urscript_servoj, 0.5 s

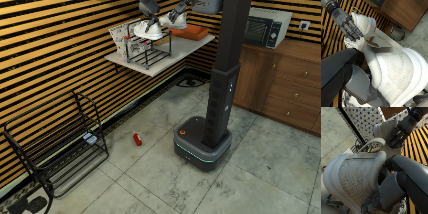R joints 67 87 -100 135 54 -15 -20, 459 -144 1140, 40 1 -92, -1 100 1, 72, tips 17 6 125, 28 95 126, 6 93 126, -17 92 121. L joints 65 88 -98 136 56 -15 -22, 456 154 1139, 40 0 -92, 0 100 0, 70, tips 17 4 124, 27 -84 125, 6 -81 125, -15 -79 121. Torso joints 924. Base. Camera -697 1301 1642, 55 -58 -60, -74 -67 -2
servoj([1.1640, 1.5176, -1.7497, 2.3561, 0.9510, -0.2593, -0.3461]) # right
rq_move(64) # right
set_thumb([0.017, 0.006, 0.125]) # right
set_index([0.028, 0.095, 0.126]) # right
set_middle([0.006, 0.093, 0.126]) # right
set_ring([-0.017, 0.092, 0.121]) # right
servoj([1.1277, 1.5434, -1.7158, 2.3656, 0.9797, -0.2679, -0.3792]) # left
rq_move(69) # left
set_thumb([0.017, 0.004, 0.124]) # left
set_index([0.027, -0.084, 0.125]) # left
set_middle([0.006, -0.081, 0.125]) # left
set_ring([-0.015, -0.079, 0.121]) # left
set_torso([0.924])
set_base([0.000, 0.000, 0.0000])

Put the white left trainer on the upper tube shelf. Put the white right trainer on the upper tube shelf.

servoj([1.1670, 1.5286, -1.7535, 2.3620, 0.9558, -0.2542, -0.3549]) # right
rq_move(104) # right
set_thumb([0.019, 0.038, 0.121]) # right
set_index([0.031, 0.090, 0.127]) # right
set_middle([0.004, 0.075, 0.125]) # right
servoj([1.1184, 1.5421, -1.7062, 2.3699, 0.9586, -0.2740, -0.3617]) # left
rq_move(109) # left
set_thumb([0.018, -0.033, 0.125]) # left
set_index([0.025, -0.059, 0.121]) # left
set_middle([0.006, -0.068, 0.122]) # left
set_ring([-0.016, -0.075, 0.121]) # left
set_base([-0.001, 0.000, 0.0980])
